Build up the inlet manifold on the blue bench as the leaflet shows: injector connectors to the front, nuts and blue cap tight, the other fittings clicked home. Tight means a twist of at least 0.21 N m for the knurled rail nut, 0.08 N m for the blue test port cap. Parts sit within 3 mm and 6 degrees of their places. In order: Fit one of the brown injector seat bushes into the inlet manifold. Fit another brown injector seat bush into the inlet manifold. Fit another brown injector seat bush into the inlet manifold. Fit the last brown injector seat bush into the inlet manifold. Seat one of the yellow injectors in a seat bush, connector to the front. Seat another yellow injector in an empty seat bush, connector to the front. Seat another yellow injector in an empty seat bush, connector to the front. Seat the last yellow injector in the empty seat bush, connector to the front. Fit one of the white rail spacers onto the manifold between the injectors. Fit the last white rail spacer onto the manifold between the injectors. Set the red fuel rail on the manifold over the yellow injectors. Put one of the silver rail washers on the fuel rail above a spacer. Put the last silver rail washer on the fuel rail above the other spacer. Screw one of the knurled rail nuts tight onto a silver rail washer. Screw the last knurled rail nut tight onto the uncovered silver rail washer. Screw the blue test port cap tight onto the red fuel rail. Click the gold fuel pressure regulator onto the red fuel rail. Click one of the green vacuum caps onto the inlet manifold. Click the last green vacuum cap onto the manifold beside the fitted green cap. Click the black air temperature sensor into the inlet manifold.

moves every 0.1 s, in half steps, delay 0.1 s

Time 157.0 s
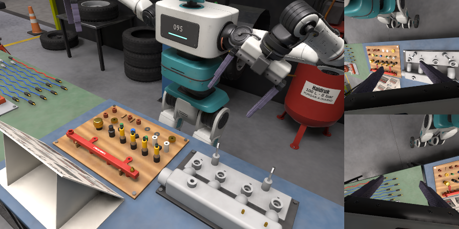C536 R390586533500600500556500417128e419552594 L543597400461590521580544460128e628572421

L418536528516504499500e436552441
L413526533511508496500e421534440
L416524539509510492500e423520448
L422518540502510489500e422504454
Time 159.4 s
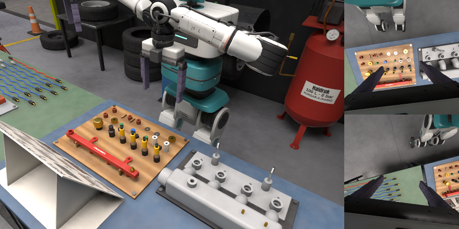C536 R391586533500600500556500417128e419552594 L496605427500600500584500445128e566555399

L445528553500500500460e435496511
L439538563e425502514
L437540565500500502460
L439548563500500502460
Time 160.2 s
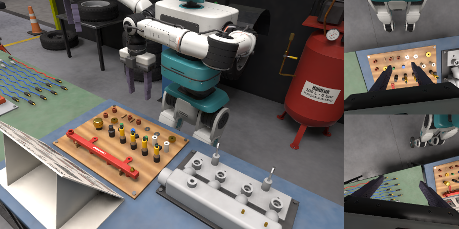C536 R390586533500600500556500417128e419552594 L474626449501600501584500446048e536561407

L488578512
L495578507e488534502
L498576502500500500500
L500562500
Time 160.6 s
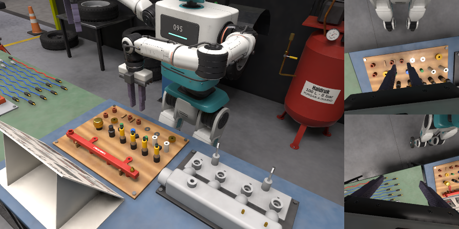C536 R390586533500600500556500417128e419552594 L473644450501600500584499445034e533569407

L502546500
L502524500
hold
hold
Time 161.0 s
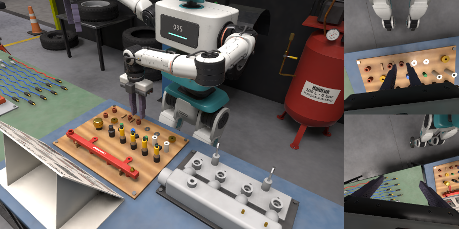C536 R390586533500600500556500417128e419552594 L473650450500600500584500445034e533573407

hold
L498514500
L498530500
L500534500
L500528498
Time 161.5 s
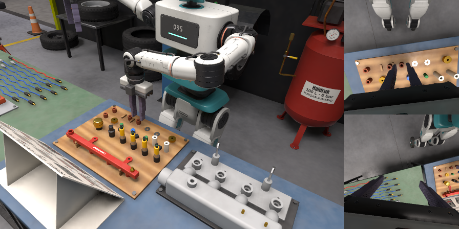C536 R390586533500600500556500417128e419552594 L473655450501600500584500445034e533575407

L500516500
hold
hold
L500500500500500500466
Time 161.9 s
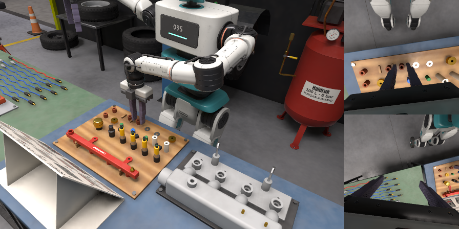C536 R390586533500600500556500417128e419552594 L473657450500600500584500445034e533577407

hold
hold
hold
hold
hold
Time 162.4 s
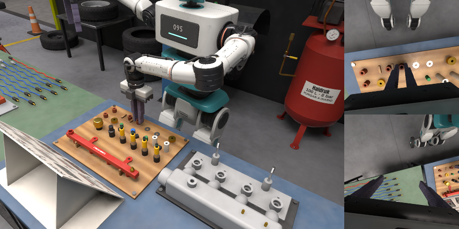C536 R390586533500600500556500417128e419552594 L473657450500600500584500445019e533577407

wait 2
L500476500
L502448498
L505422495e513454493
L514410489e521444492
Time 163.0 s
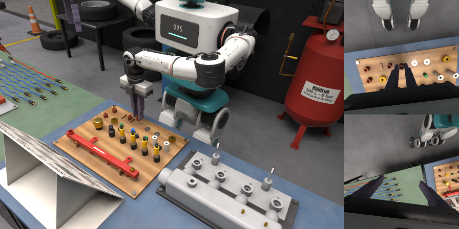C536 R390586533500600500556500417128e419552594 L473644450500600500584500445019e534571407

L533414471
L554430455
L570454442
L579476434
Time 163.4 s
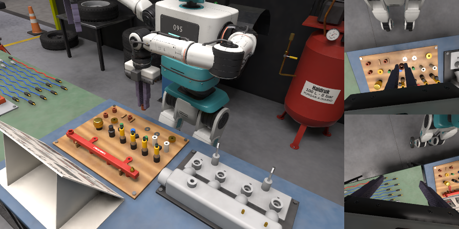C536 R391586533500600500556500417128e419553594 L486631439499600500584501445019e548563401

L582488429
L582492429
L582494431e606500492
L582494431
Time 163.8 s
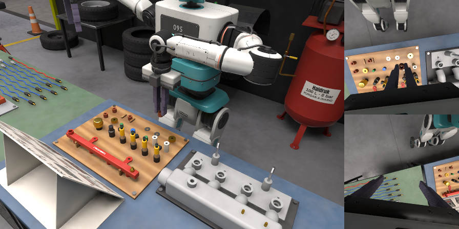C536 R390586533500600499556499417128e419553594 L502629425500600501584501445019e572564397

L582492431
L582492431
L582492429
L582492429
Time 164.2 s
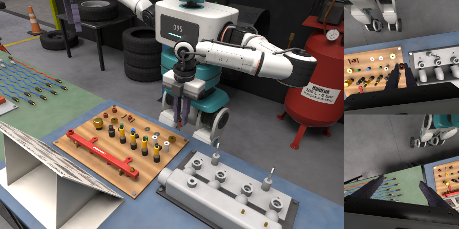C536 R390586533500600500556499417128e419553594 L522627408500600501584501445019e595567401

L582492431
L582492431
L582492429
L582492429
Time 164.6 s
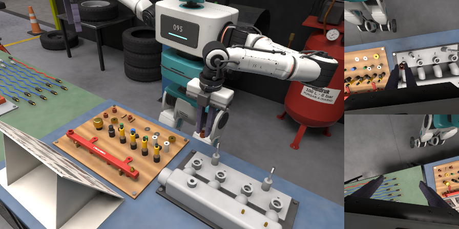C536 R390586533500600500556499417128e419553594 L541625393500600501584501445019e611570408

L582494429
L582494431
L582492431
L582492429
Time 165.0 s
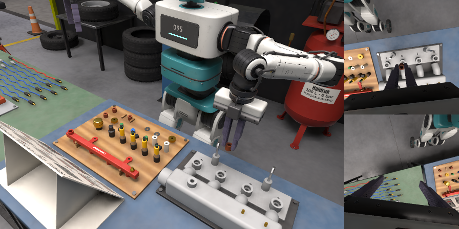C536 R390586533500600500556500417128e419553594 L557624379500600501584501445019e621572414

L582492429
L580492430
L580498431
L579508434
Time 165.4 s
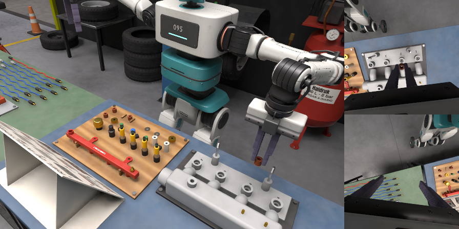C536 R390586533500600500556500417128e419553594 L575622364500600501584501445019e624573417

L566532442
L552556453
L531572470
L513578485
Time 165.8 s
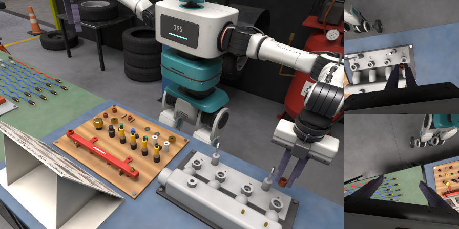C536 R391586533500600500556500417128e419553594 L587633354500600501584500445019e625574418

L505570495
L502552500
L498526500
L498508500
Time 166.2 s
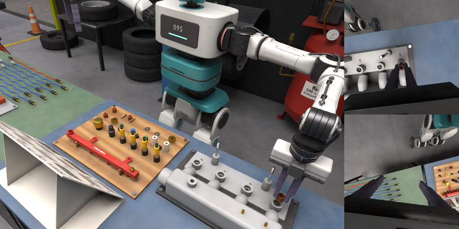C536 R390586533500600500556500417128e419552594 L588645354501600500584500445019e625575418

hold
hold
L498510502
L498518502
L500520502
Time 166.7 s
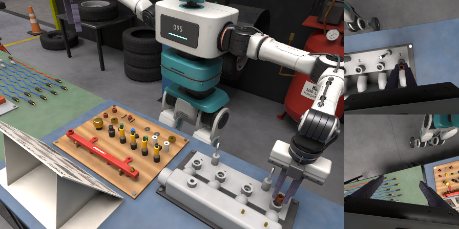C536 R390586533500600500556500417128e419552594 L587646354500600500584500445019e626575418

L500518500
L500518500
L500518500
L500512500
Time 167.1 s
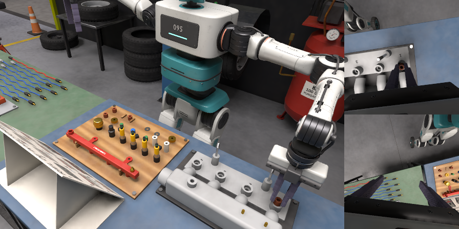C536 R390586533500600500556500417128e419552594 L587650354500600500584500445019e625575418

hold
hold
L500504500500500500512
hold
hold
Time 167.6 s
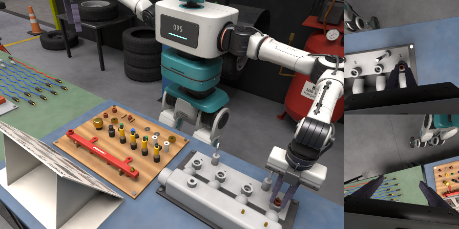C536 R390586533500600500556500417128e419552594 L587651354500600500584500445022e625575418

hold
hold
hold
L500474500
L498446500
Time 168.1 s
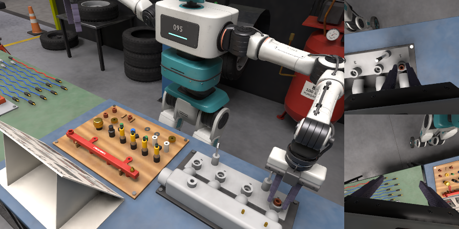C536 R390586533500600500556500417128e419552594 L587649354500600500584500445031e626575418

L498420500
L493404505
L476406521
L455422539502500500503
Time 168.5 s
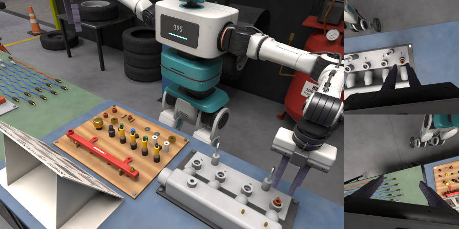C536 R391586533500600500556500417128e419552594 L583628357500600500584500446031e626574418

L433452556
L421482564
L416502569
L414510572
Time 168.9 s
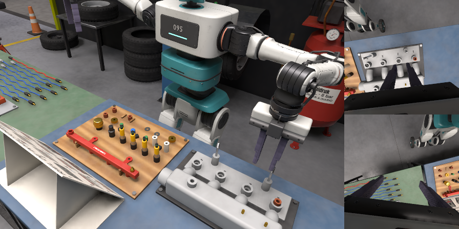C536 R390586533500600500556500417128e419552594 L569624369501600500584499446034e624573417

L414512572
L414514572
Re500500500 L414514572e466494474
L414512572
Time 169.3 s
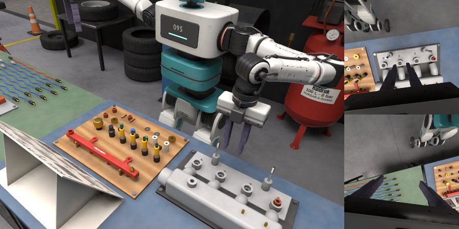C536 R390586533500600500556500417128e419552594 L550627385501600500584499446034e618573412

L414510570
L416512571
L416512571
L416512571
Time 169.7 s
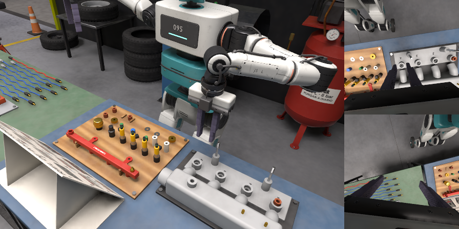C536 R390586533500600500556500417128e419552594 L529629403501600500584499446034e605573404

L416510569e417494469
L416510569e407492473
L416510571e404498478
L416512571e399500485
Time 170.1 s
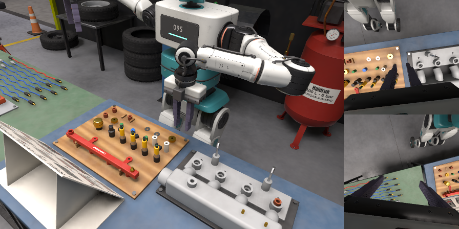C536 R390586533500600500556500417128e419552594 L510632418501600500584499446034e584572398

L416512569e397500491
L416510569e394502500
L414510570e396502508
L416512569e392500519
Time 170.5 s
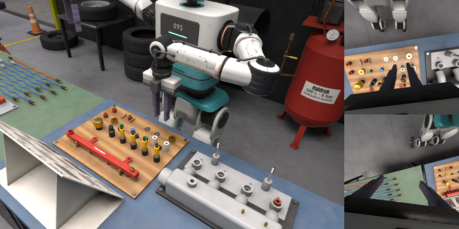C536 R390587533500600500556500417128e419552594 L494634432501600500584499446034e560572398

L416508569
L416510571
L416514571
L417518567
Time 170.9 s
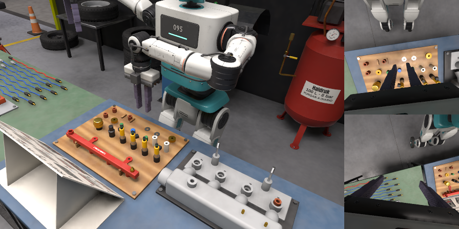C536 R391586533500600500556500417128e419552594 L475636447501600500584499446034e537573405

L429534556
L448552545
L470558524
L487550509e491520508
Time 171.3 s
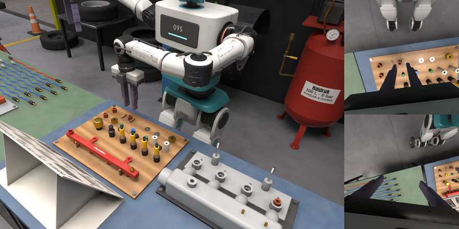C536 R390586533500600500556500417128e419552594 L463648457501600500584499446034e524578413

L496528501
hold
hold
hold
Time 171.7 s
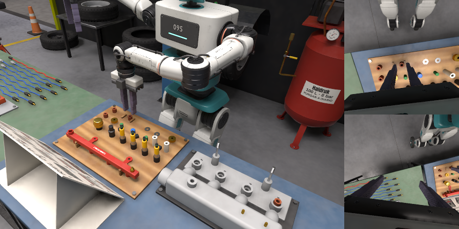C536 R390586533500600500556500417128e419552594 L463650457500600500584500446034e524579414

L500516498
L499530496
L499534496
L500528498
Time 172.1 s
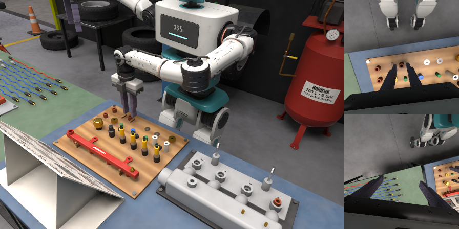C536 R390586533500600500556500417128e419552594 L463655457500600501584500445034e524582414

L500518500
hold
L500500500
L500500500498500500466
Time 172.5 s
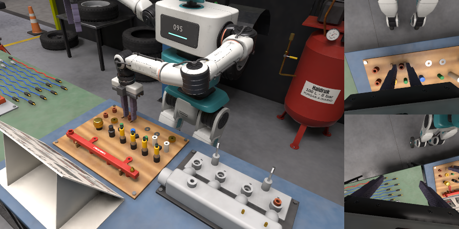C536 R390586533500600500556500417128e419552594 L463657457500600501584500446034e524583414

hold
hold
L500498500
hold
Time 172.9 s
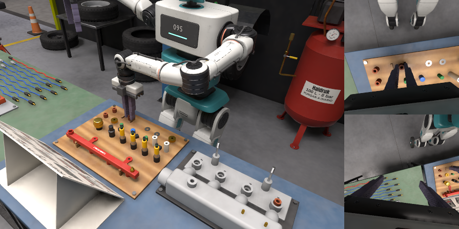C536 R390586533500600500556500417128e419552594 L462657457500600500584500445019e524583414

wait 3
L502476500
L505450495
L521434482
L540432466
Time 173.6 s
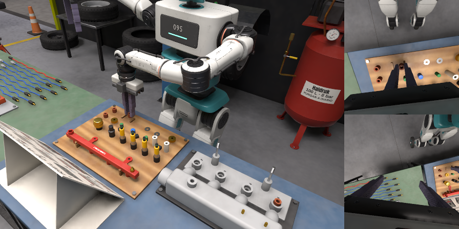C536 R390586533500600500556500417128e419552594 L464650456500600500584500446019e526579412

L561454447e569470454
L577482434
L582496431502500498500
L582498431
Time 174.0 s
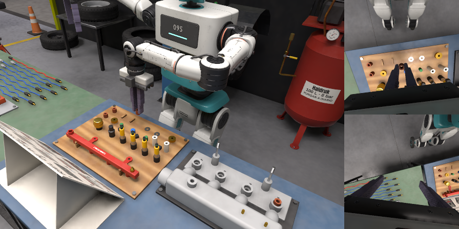C536 R391586533500600500556499417128e419553594 L480641442499600500584501445019e544575402

L582498429
L584498429
L584498429e605494486
L582498429e605490496
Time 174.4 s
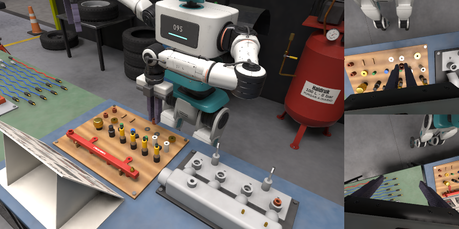C536 R390586533500600499556499417128e419552594 L496641428500600500584501445019e568575397

L582498429
L582498431
L582498431
L582498429
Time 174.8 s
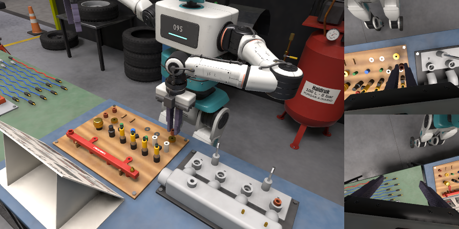C536 R390586533500600499556499417128e419552594 L514640413500600501584501445019e591575399

L582498427
L582498429
L582496429
L582496429
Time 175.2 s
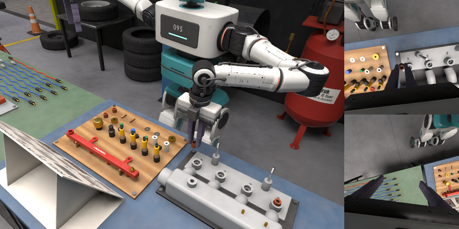C536 R390586533500600500556499417128e419552594 L535640395500600501584501445019e609575406

L582498429
L582498429
L582498429
L582498431
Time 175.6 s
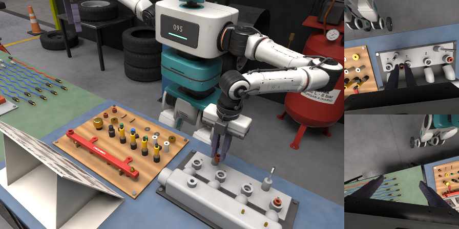C536 R390586533500600500556500417128e419552594 L553639379500600501584501445019e620575413

L578502432
L571508437
L549524458
L523534481
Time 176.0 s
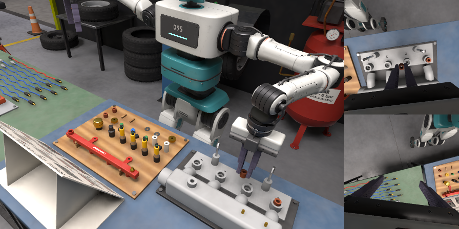C536 R391586533500600500556500417128e419552594 L568642367500600501584501446019e624575417

L507524495
hold
hold
L498500500
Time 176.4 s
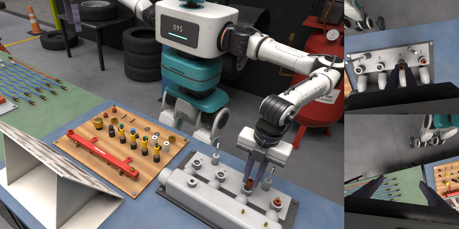C536 R390586533500600500556500417128e419552594 L569645366500600500584500445019e624575417

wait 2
L500510500
L498520502
L498522500
L500518500
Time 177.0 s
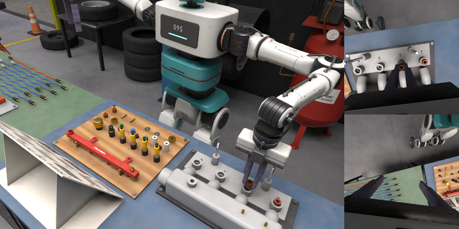C536 R390586533500600500556500417128e419552594 L569648366500600500584500445019e624576417

L500518500
L500516500
L500510500
hold
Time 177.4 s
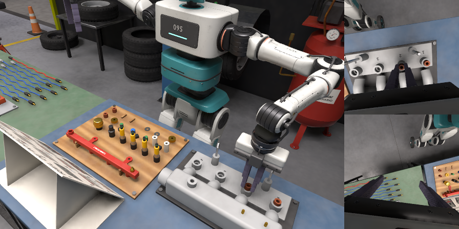C536 R390586533500600500556500417128e419552594 L569651366500600500584500445019e624576417

hold
L500500500500500500512
hold
hold
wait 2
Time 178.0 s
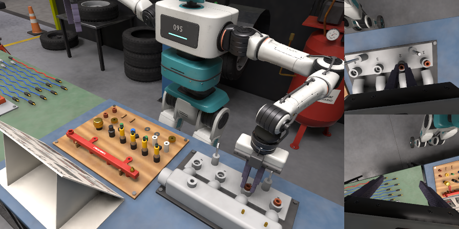C536 R390586533500600500556500417128e419552594 L569651366500600500584500445031e624576417

hold
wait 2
L498478502
L491458508
L466458527
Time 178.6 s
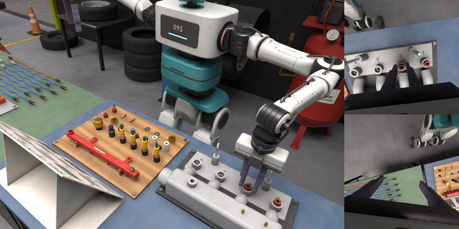C536 R391586533500600500556500417128e419552594 L568647367500600500584500445031e624576417

L442474548500500500503
L426488561
Re500500500 L421498566e471496477
L419504567e464496472
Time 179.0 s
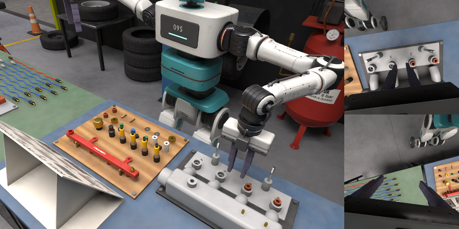C536 R390586533500600500556500417128e419552594 L555643378500600500584500445034e620575413

L419502565e457498470
L419504567
L419504567
L420504569
